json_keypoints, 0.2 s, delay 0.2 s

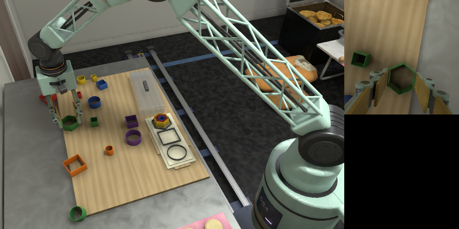R 734 -543 49, 0 0 -100, 100 2 0, 57. Base. Camera 683 443 925, -27 -68 -68, -93 35 1
{"arm": {"points": [733.6, -543.0, 169.2, 695.5, -543.8, 49.1, 772.0, -542.2, 49.2]}, "base": [0.0, 0.0, 0.000]}

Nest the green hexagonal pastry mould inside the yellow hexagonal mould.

{"arm": {"points": [733.6, -543.0, 179.2, 698.5, -543.8, 59.1, 769.0, -542.3, 59.2]}, "base": [0.0, 0.1, 0.000]}
